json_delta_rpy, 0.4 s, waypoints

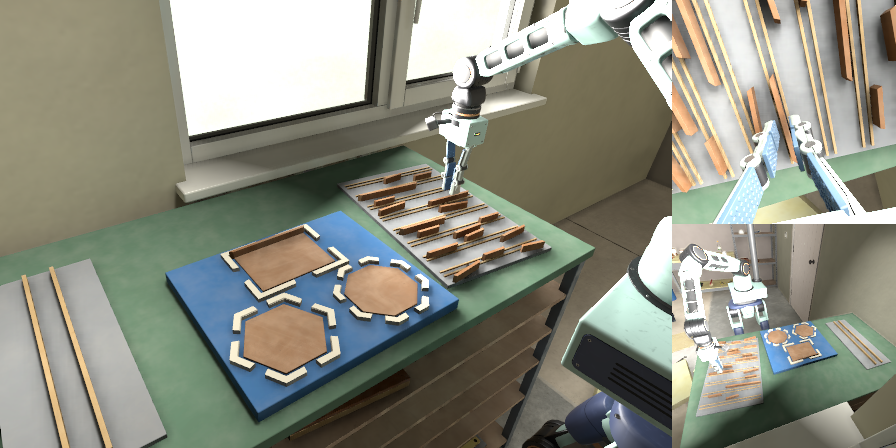R 578 -281 62, 0 0 -100, 98 -22 0, 17. Base. Camera -1 645 620, 61 -57 -55, -66 -75 4

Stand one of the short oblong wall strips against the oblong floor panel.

{"arm": {"position": {"x": 0.0, "y": 0.0, "z": -20.0}, "rotation": {"roll": 0.0, "pitch": 0.1, "yaw": 0.1}, "grip": 0.00}, "base": {"forward": -0.1, "left": -0.5, "turn_left": 0.0}}
